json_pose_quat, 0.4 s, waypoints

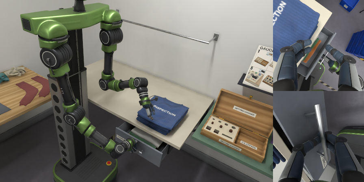R 439 71 715, 3 64 -76, -13 -76 -64, 0, tips 0 4 139, 12 7 145, -12 8 146. L 489 164 975, 42 19 -89, 44 -90 2, 37, tips 0 27 145, 12 -26 146, -12 -26 146. Base. Camera 938 -851 1854, -42 73 -53, 84 54 8
{"right": {"position": [0.439, 0.071, 0.715], "rotation": [0.343, -0.937, 0.066, 0.010], "gripper": 0.000, "thumb": [0.000, 0.004, 0.139], "index": [0.012, 0.007, 0.145], "middle": [-0.012, 0.008, 0.146]}, "left": {"position": [0.489, 0.164, 0.975], "rotation": [0.044, -0.946, -0.223, -0.232], "gripper": 0.037, "thumb": [0.000, 0.027, 0.145], "index": [0.012, -0.026, 0.146], "middle": [-0.012, -0.026, 0.146]}, "base": [0.000, 0.000, 0.000]}

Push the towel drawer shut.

{"right": {"position": [0.439, 0.111, 0.720], "rotation": [0.343, -0.937, 0.068, 0.010], "thumb": [0.000, 0.012, 0.135], "index": [0.012, -0.009, 0.138], "middle": [-0.012, -0.007, 0.138]}, "left": {"position": [0.488, 0.163, 0.975], "index": [0.012, -0.027, 0.146], "middle": [-0.012, -0.027, 0.146]}, "base": [0.000, 0.000, -0.001]}
